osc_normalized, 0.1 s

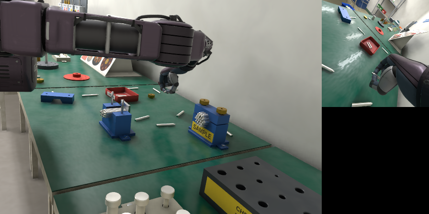R 510 96 62, 0 0 -100, -32 95 0, 0, tips 15 32 89, 16 45 91, 5 37 53, -8 36 47, -18 35 43. Base. Camera 160 -712 312, 36 87 -32, 93 -35 11

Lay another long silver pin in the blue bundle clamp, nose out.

[0.003, -0.006, -0.001, 0.000, 0.000, 0.000, 1.00, 0.000, 0.000, 0.000, 0.000, 0.000, 0.000, 0.000, 0.000, 0.000, 0.000, 0.000, 0.000, 0.000, 0.000, 0.000, -0.014, 0.022, 0.000]
